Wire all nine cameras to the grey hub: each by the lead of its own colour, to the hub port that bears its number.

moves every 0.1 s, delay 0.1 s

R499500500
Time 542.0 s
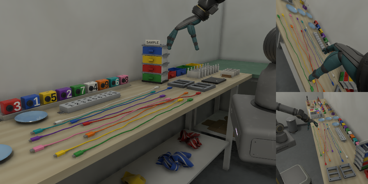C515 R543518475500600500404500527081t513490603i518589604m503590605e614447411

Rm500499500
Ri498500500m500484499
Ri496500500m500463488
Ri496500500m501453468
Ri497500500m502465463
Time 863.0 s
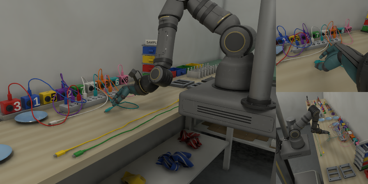C515 R479570472426565481475500597011t513523605i513556606m505537562e541473487

hold
R500500501
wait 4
R500499502
hold
hold
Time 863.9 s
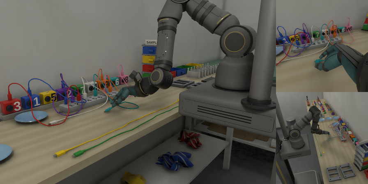C515 R479571472426564481475500597011t513523605i513556606m505537562e540473487

hold
hold
R499499500501501498500
R499498500501502494500
R497496500503503488500
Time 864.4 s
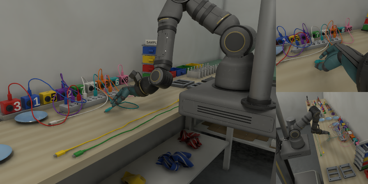C515 R479570472426565482476500597011t513523605i513556606m505537562e540473487

R496494500504504482500
R495493499504504479500
R495492499504504479500
R495493498502503483500
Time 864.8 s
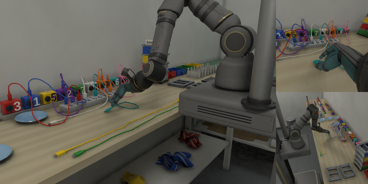C515 R478569472438578488480499598011t513523605i513556606m505537562e542469483

R496494499501502488500
R498497499
hold
R500499500
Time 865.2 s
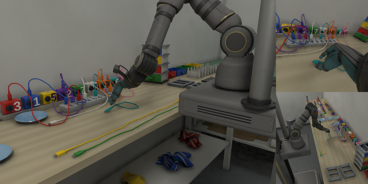C515 R477568472449585490482500598011t513523605i513556606m505537562e543466481

hold
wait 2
R499503503
R498506505
R496512508
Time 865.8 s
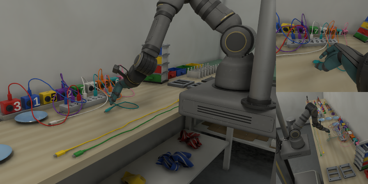C515 R477568472449585490482500598011t513523605i513556606m505537562e543466481

R495516510
R495518509
R496517507501499501500
R497514504
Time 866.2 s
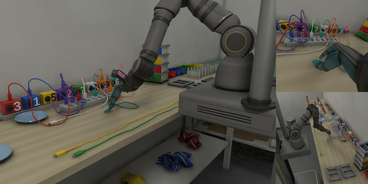C515 R475573474449585490482501598011t513523605i513556606m505537562e541470482

R499510503
R499506501500500500500
R500503501
hold
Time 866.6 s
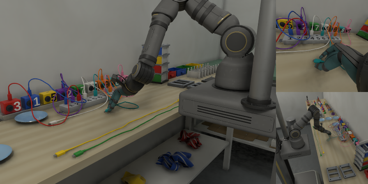C515 R475576475448585491481500598011t513523605i513556606m505537562e539473483

hold
hold
Rt500505500i500494500
R499499501
Rt500505500i500494500
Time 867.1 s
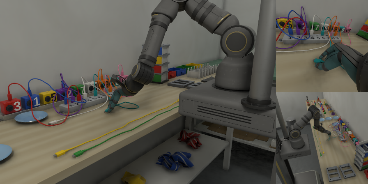C515 R475577475449585491482500598007t513525605i513553606m505537562e538473483

Rt500505500i501493500
R500497500t500501499i500497499
R501493501500499500500t500506498i501493497m500500499
R502483503502497500500t501510497i502490496m500500497
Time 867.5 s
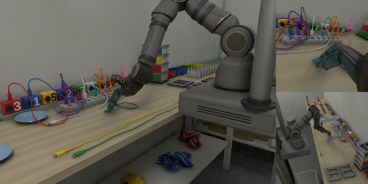C515 R474576475449585491482500598004t513527605i513549606m505537562e538473483

R503472506505493499500t501514496i502487496
R506460512509486498500m500500497
R509452518514480496500m500500497
R512449526518475495500
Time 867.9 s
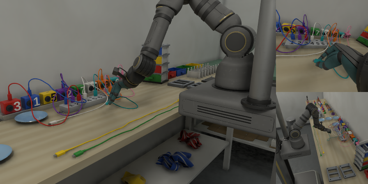C515 R475568477450586491473494596002t513528605i513549606m505537559e543467482

R515449532521471495500
R516451537522469495500m500500497
R518454540522468494500
R518457542523468494500
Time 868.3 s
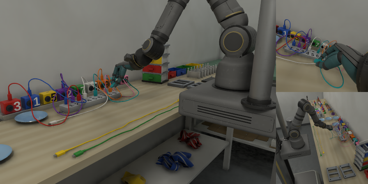C515 R479552487456590496445477580002t513528605i513549606m505537556e559454477

R516461543523469493500m500500498
R513470541520473494500
R509479537517478494500
R506485532514481495500
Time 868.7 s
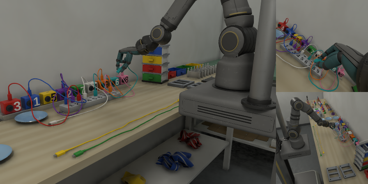C515 R484541499462592504422466552002t513528605i513549606m506537554e572448472

R504488530512482496500
R502490529512483496500
R501492530512483496500
R499494531512483497500
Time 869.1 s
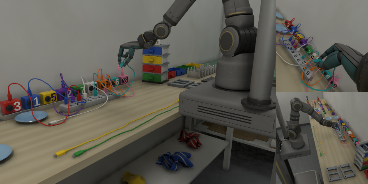C515 R485537509465593510412464532002t513528605i513549606m506537554e576448474

R499495531511483497500e508508529
R498496531511483497500e510510533
R498496532512483497500
R497496532512483497500
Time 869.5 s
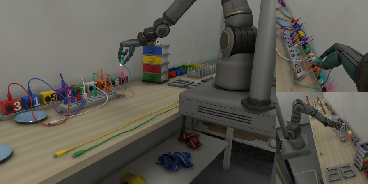C515 R484536518466593514407464511002t513528605i513549606m506537554e577450482

R497496534513482497500
R495496541515478496500
R493498549519473495500
R492504556522469494500
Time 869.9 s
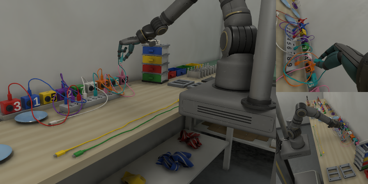C515 R483534529465591520406467487002t513528605i513549606m506537554e579454492

R490511557523466492500
R488520554524465492500
R484528548524466492500
R482537541522469493500
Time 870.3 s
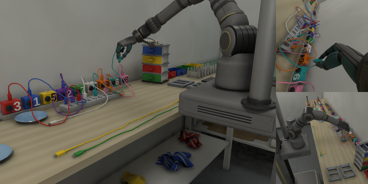C515 R479537546462588529416481449002t513528605i513549606m506537554e573463502

R480541533519474494500
R481540525514481496500e464546516
R482536518509487497500e468540508
R486526512505493499500e476530504
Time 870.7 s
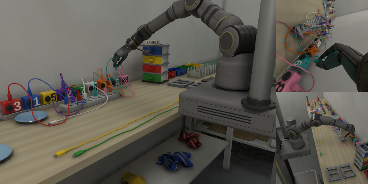C515 R473549557458584534433497426002t513528605i513549606m506537554e562478511

R490518508
hold
hold
hold
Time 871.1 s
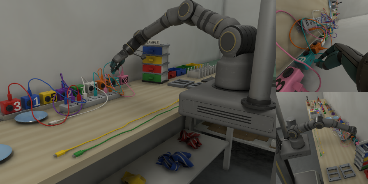C515 R470555559457584535437500423002t513528605i513549606m506537554e555486512

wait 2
R499501501498501500500t501514496i502486495m500501499
R498502501496501499500
R497503502494501499500t502514495
R497504502495501499500
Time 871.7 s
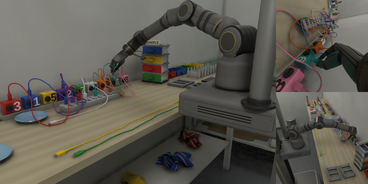C515 R470555559458584534436499423002t512528605i513549606m506538553e555488512

R498504501496501500500
R499503501
R500503500
R500503500
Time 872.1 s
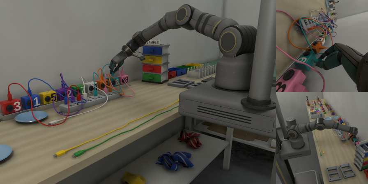C515 R469557560459586530435495424002t513529604i513549606m506538553e553491513

R500504500
R500504501
R500504501499501500500
R501503502499501501500
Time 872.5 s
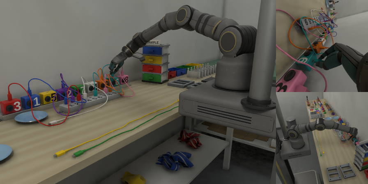C515 R469558560458586530435495424002t513529604i513549606m506538553e553492513

R501503502498502501500
R501503502498502501500
R501503500498502501500
R500503497
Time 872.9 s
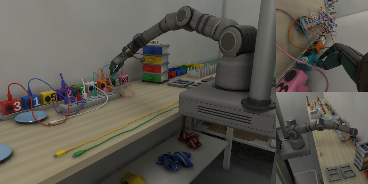C515 R469558560458586529434493425002t512529604i513549606m506538553e554492513

R500503497499501501500
R500503498499501501500
R500503501498502501500
R500503503
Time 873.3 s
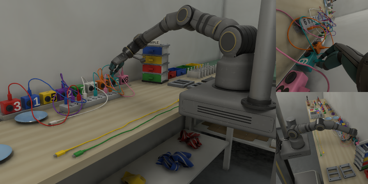C515 R469558559457586529433492426002t511529604i513549606m506538553e554491514

hold
R500503502499501501500
hold
R500503500499501500500
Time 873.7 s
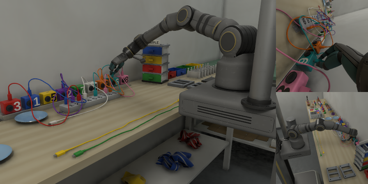C515 R469558560457586528432490427002t511529604i513549606m506538553e554492514

hold
hold
hold
R502504499499500500500t504515495i503483493
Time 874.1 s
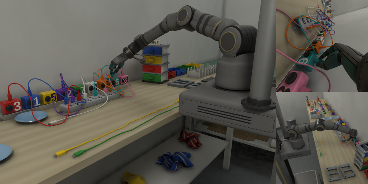C515 R469558560457586528432489428002t511529604i513549606m506538553e555492514

R503504498499501501500t504516494i503482492
R503504498498501501500
R502504500t505517494
R499504502498501501500t503517494
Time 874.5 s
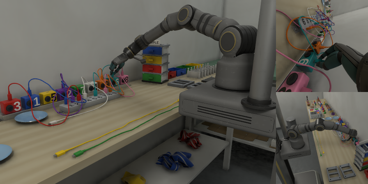C515 R469558559456586528431488428002t511529604i513549606m506538553e555491514

R497504503
R497505503
R498505502499501500500
R501505500499502500500
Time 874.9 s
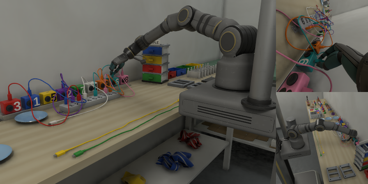C515 R469559560456586527431486429002t510529604i513549606m506538553e555492514

R504505498498502501500
hold
R503505499498501501500
R500505502498502501500
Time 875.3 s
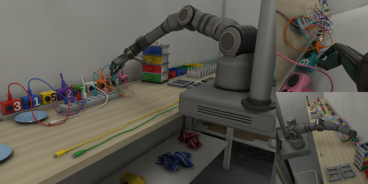C515 R469559559455585526430485431001t509530604i513549606m506538553e556491515

R498506503
R498506503498502501500
hold
R500506501498502500500
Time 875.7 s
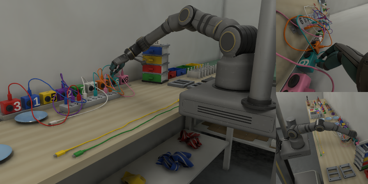C515 R469559560454585526429482432001t509530604i513549606m506538553e556492515

R501506500
R502506500499501500500
hold
hold
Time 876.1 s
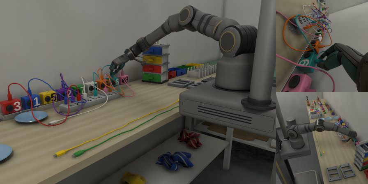C515 R469559560454585525428481433001t508530604i513549606m506538553e557492515

hold
Rt507516495
hold
Rt508519493i504479491
R498506501499501500500t509527488i506472485
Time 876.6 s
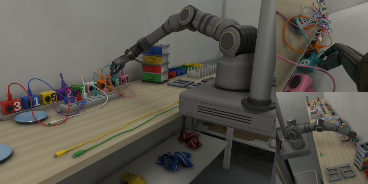C515 R469559560454585525428481433001t508530604i513549606m506538553e557492515

R497506502498502500500t509528487i506471484
hold
R498506501
R501506499
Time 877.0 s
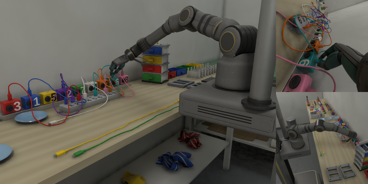C515 R469559560454585525427479435000t508531604i513549606m506538553e557492515

R503506497
R504506497
R502506498
R499506501
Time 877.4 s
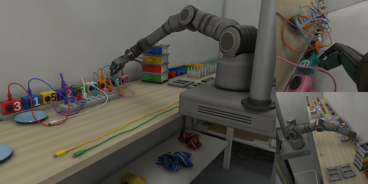C515 R469559559454585525427479435000t507531603i514549606m506538553e557492515

R497506503t512527487
R496506503
R498506502
R500506500
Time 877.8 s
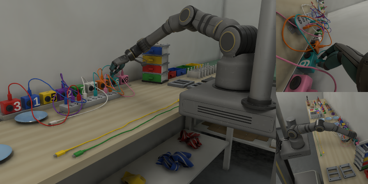C515 R469560560454585525427479435000t507531603i514549606m506538553e557492515

R503506498
hold
hold
R500507500
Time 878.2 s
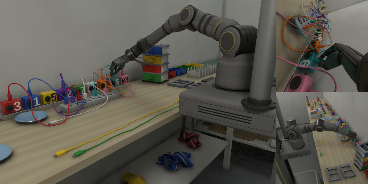C515 R469560560454585525427479435000t508531603i514549606m506538553e557492515

R498507501
hold
R499507501
hold
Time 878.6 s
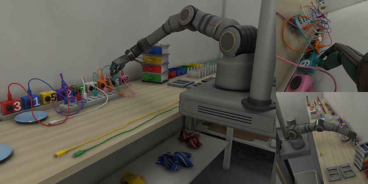C515 R469560560454585525427479435000t508531603i514549606m506538553e557492515

Rt513527487
hold
hold
R501507499499502500500t513529485i507468482
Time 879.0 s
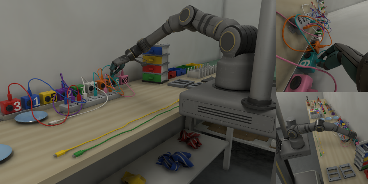C515 R469560560454585525427479435000t508531603i514549606m506538553e557492515

R502507499498504500500t513530484i507468481
R503508499
Ri507468482
R499507502t508530484i507467480
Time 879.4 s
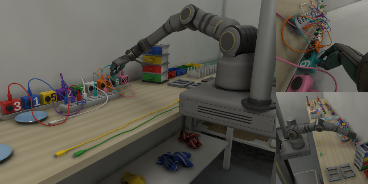C515 R470560559454585525425478437000t508531603i513549606m506538553e558491515

R496507504
hold
hold
R502506501
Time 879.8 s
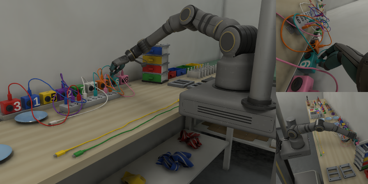C515 R469560560454585525425477438000t505533602i514549606m506538553e557492515

R504506499
R505506499
hold
R501505502
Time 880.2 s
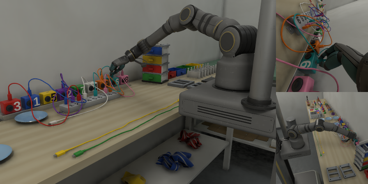C515 R469560559454585525425477438000t503534601i514549606m506538553e558491515

R499505504
R498505505
hold
R502505503
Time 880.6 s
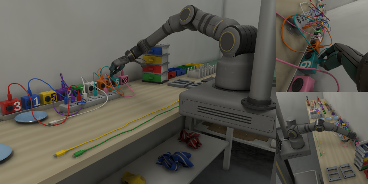C515 R469561559454585525425477438000t503535601i514549606m506538553e557492515

R503505501t514526487
hold
R503505502
R502505503
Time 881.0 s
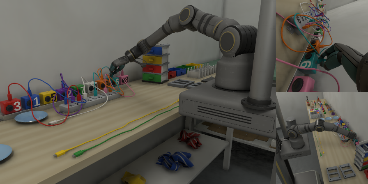C515 R469561559454585525425477438000t503536601i514549606m506538553e557492515

hold
hold
hold
R505506503499502500500e506502504
R507507503498503500500
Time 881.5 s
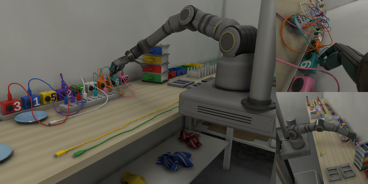C515 R469561559454585525425477438000t503536601i514550606m506538553e558492516

R509507504t515525488
R508507505
R504507507500501499500t513525488i506465480
R501507508
